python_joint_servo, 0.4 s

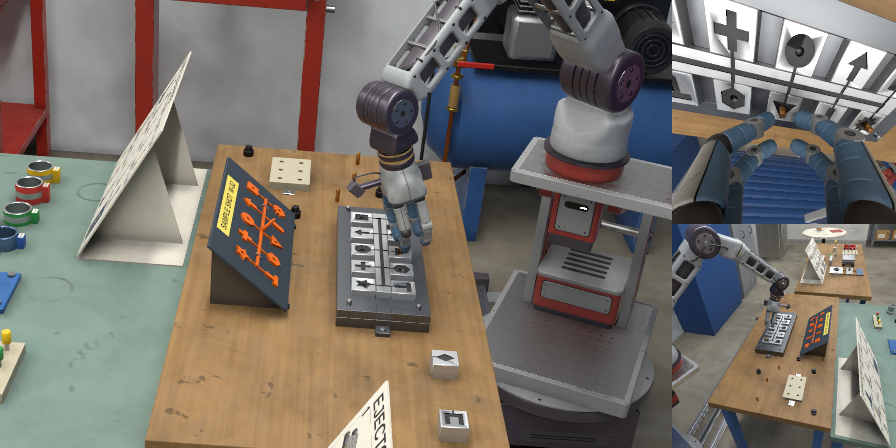R joints 24 42 90 8 63 114, 805 -201 74, -19 21 -96, -79 -61 2, 21, tips 18 -17 147, 18 19 147, -18 15 147, -18 -17 147. Torso joints 396. Base. Camera 2455 261 967, -83 -30 -46, -38 92 8
arm.servo_j([0.424, 0.741, 1.577, 0.134, 1.091, 1.986])
arm.gripper.move(0.021)
arm.move_thumb(0.018, -0.017, 0.147)
arm.move_index(0.018, 0.019, 0.147)
arm.move_middle(-0.018, 0.015, 0.147)
arm.move_ring(-0.018, -0.017, 0.147)
torso.move(0.396)
base.move(0.000, 0.000, 0.000)

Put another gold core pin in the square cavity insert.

arm.servo_j([0.504, 0.671, 1.678, 0.068, 1.075, 1.807])
arm.gripper.move(0.036)
arm.move_thumb(0.018, -0.025, 0.147)
arm.move_index(0.018, 0.027, 0.146)
arm.move_middle(-0.018, 0.024, 0.147)
arm.move_ring(-0.018, -0.026, 0.147)
